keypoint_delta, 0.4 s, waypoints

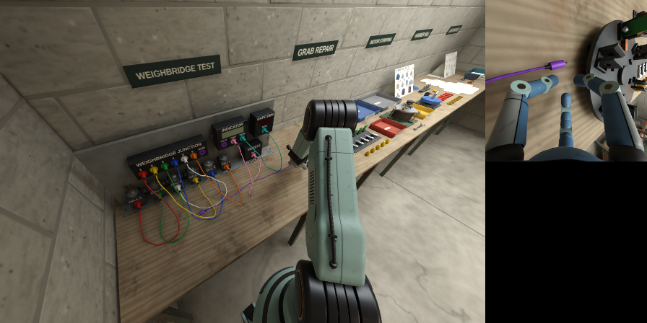R 340 672 698, 33 74 58, 94 -33 -12, 29, tips 0 -22 147, 19 11 147, -20 11 146. Base. Camera 1567, 0 69 72, 100 0 0

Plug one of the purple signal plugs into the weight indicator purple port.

R487510533496502502504499501i500500500m500500500
